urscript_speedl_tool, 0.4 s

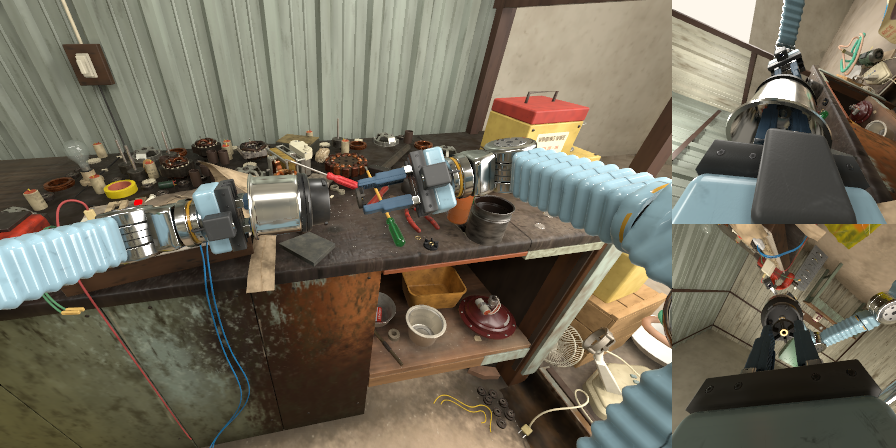R 50 225 401, -98 19 -11, 21 71 -67, 29. L -70 224 376, 97 -9 20, 13 98 -17, 20. Camera 417, 0 57 82, 100 0 0

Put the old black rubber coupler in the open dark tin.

speedl(in_tool([0.033, 0.005, -0.079, -0.16, 0.46, 0.52]), a=5) # right
rq_move(255) # right
speedl(in_tool([0.000, 0.000, 0.000, 0.00, 0.00, 0.00]), a=5) # left
rq_move(226) # left
